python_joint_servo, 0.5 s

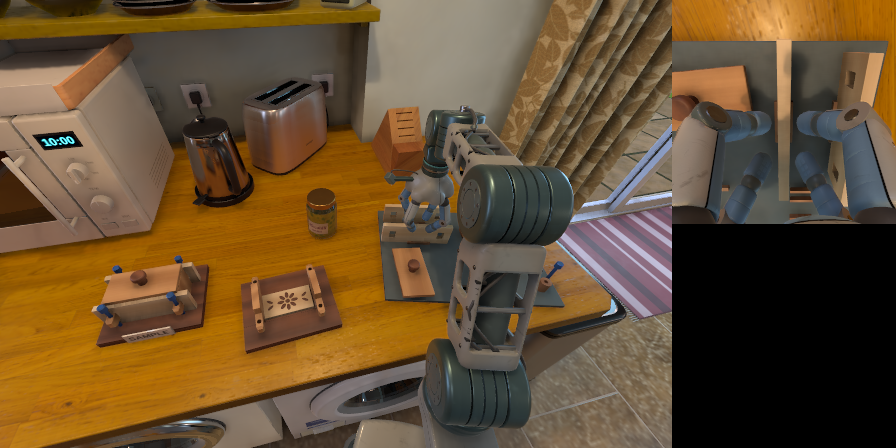R joints -19 1 20 86 -1 74 45, 606 182 89, 0 0 -100, 89 -45 0, 41, tips 0 -30 157, 30 0 157, 0 30 157, -31 0 157. Torso joints 595. Base. Head 21 45. Camera 16 192 624, 66 25 -71, 36 -93 0
arm.servo_j([-0.336, 0.024, 0.354, 1.493, -0.010, 1.295, 0.785])
arm.gripper.move(0.041)
arm.move_thumb(0.000, -0.030, 0.157)
arm.move_index(0.030, 0.000, 0.157)
arm.move_middle(0.000, 0.030, 0.157)
arm.move_ring(-0.031, 0.000, 0.157)
torso.move(0.595)
base.move(0.000, 0.000, 0.000)
head.move(0.367, 0.784)

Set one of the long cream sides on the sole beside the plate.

arm.servo_j([-0.336, 0.024, 0.368, 1.538, -0.008, 1.235, 0.783])
arm.gripper.move(0.028)
arm.move_thumb(0.000, -0.023, 0.157)
arm.move_index(0.023, 0.000, 0.157)
arm.move_middle(0.000, 0.023, 0.157)
arm.move_ring(-0.026, 0.000, 0.157)
